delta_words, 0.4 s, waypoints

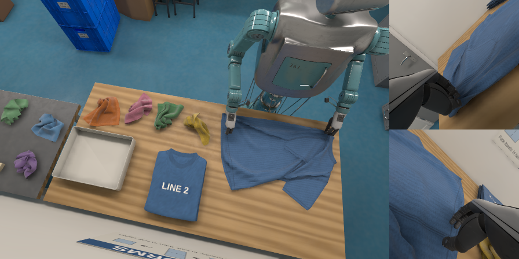R 198 1170 472, 0 100 0, -20 0 -98, 32, tips 15 23 125, 21 70 125, 4 70 125. L 777 1170 452, -3 99 -14, 19 15 97, 0, tips 15 -43 123, 21 -57 125, 4 -56 125. Base. Camera 1982, -1 93 37, 100 1 0

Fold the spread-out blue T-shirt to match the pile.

R down 2 away 1 open 1t500500500i500500500m500500500 L right 0t506466479i499526487m500512494 B500500500
